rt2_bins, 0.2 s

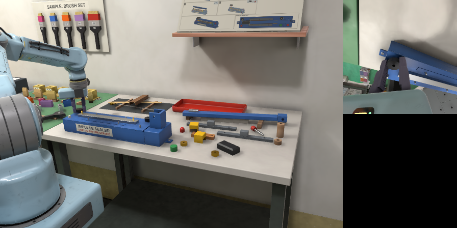R 588 293 67, 0 1 -100, 59 -81 0, 25. Base. Camera -286 -529 454, 84 41 -35, 42 -90 -5

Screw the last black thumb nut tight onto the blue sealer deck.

0 124 127 128 128 128 39 202 128 128 128
